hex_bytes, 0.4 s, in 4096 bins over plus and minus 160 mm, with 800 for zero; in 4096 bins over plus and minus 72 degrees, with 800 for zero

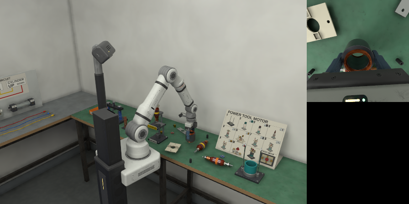R 249 1016 1786, 0 100 0, 52 0 85, 74. Base. Camera 1899, -1 38 92, 100 3 0

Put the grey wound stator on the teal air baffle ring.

4506EB5B77FB7FC8FF6B2800800800
